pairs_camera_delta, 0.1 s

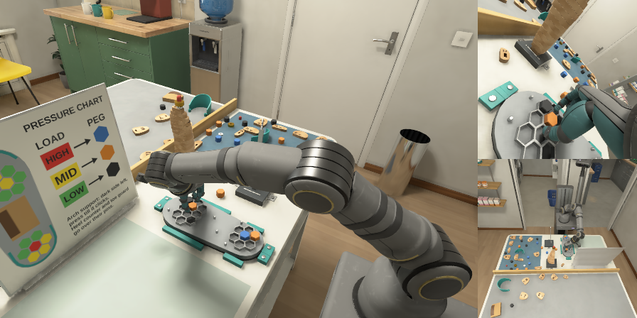R -122 119 775, -7 81 58, 50 -47 73, 20, tips 12 17 104, 13 62 105, 5 37 60. Base. Camera 596, 7 -81 -58

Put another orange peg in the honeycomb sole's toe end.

grip=+1 thumb thumb_x=+0 thumb_y=-1 thumb_z=+0 index index_x=+0 index_y=+1 index_z=+0 middle middle_x=+0 middle_y=+0 middle_z=+2 | base forward=+0 left=+0 turn_left=+0.0
